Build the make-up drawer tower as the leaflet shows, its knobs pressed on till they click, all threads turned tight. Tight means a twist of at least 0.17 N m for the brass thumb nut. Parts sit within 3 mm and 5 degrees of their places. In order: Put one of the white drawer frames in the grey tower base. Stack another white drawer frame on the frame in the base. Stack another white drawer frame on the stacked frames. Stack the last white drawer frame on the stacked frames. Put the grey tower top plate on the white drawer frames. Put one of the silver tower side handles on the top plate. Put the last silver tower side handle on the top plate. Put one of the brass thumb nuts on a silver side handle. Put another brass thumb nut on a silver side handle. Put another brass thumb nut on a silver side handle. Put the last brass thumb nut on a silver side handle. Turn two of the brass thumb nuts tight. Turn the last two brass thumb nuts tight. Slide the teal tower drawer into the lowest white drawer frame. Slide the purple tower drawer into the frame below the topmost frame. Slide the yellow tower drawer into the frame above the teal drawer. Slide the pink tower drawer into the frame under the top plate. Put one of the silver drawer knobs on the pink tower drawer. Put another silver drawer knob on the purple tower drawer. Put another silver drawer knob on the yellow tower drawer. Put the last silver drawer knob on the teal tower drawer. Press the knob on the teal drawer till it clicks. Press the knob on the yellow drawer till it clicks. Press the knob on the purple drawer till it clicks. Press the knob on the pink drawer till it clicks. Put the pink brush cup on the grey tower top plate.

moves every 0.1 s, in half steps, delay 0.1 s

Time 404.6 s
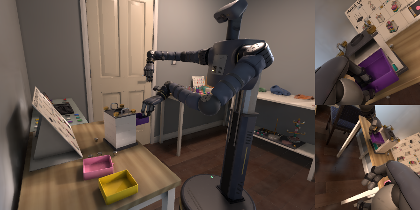C516 R489544592500600500492500400029t515525624i524569625m506569625r490540566l478540559e561497645 L487581477477596481574529560000t515461624i523448625m506447625r490458556l478459551e559549432

L492500494
L481500485t501486495m500508496r499499500
L469502475
L460502470e490484490
L463500473
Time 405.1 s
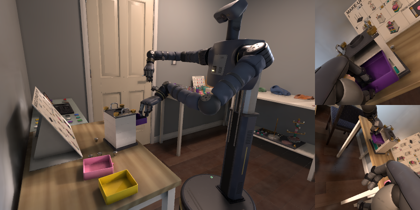C516 R489544592500600500492500400029t515525624i524569625m506569625r490540566l478540559e561497645 L483581475477596481574529560000t515461624i523448625m507447625r490457556l478459551e558548432

L474500482t501489496i499506497m499506497
L488500490t500496499i500502499m499502499
Lt500501500i500499500m500499500
Lt500502500i500498500m500498500
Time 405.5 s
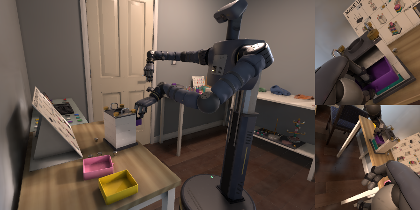C516 R489544592500600500492500400029t515525624i524569625m506569625r490540566l478540559e561497645 L477581470478596481574529560000t515461624i524448625m507447625r490457556l478459551e557546430

Lt500503500i500497500m501497500
Lt500504500i500496500m500496500
Lt500505500i500493500m500494500r500501502l500501502
Lt500503500r500502506l501502505
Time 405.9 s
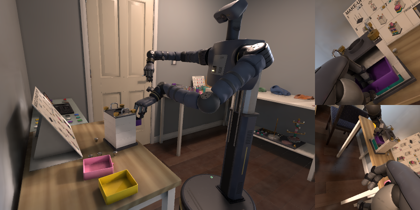C516 R489544592500600500492500400029t515525624i524569625m506569625r490540566l478540559e561497645 L477581470477596481574529560006t515465624i524444625m507444625r490457556l478459551e557546430

Lm499497500r500501504l500501504
hold
L500498500r500500502l500500502
L500484500
